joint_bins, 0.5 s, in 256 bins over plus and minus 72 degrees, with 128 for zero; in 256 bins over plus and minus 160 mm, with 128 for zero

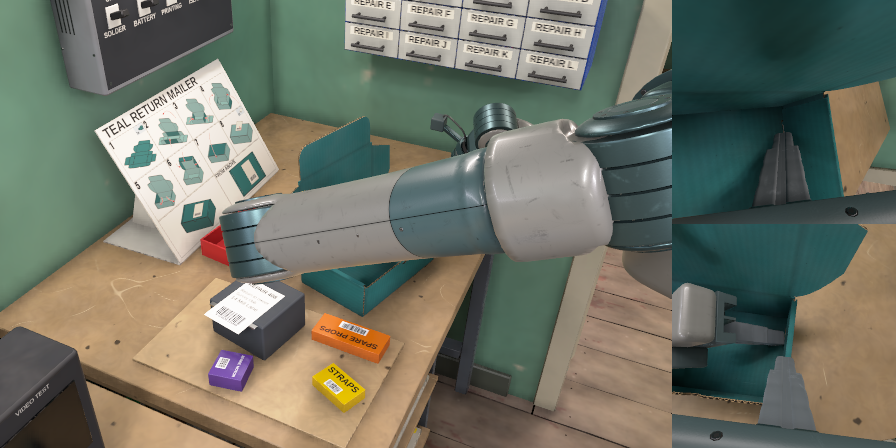R joints 27 19 -44 117 15 -98 41, 589 -90 99, 50 8 -87, 15 -99 0, 0. L joints 62 23 -101 85 50 -21 95, 648 -64 18, 33 -65 -68, 11 -69 72, 0. Torso joints 841. Base. Camera -111 738 794, 63 -54 -56, -65 -76 2

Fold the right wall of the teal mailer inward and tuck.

125 129 127 123 126 135 128 0 128 128 127 127 129 129 128 0 128 128 128 128
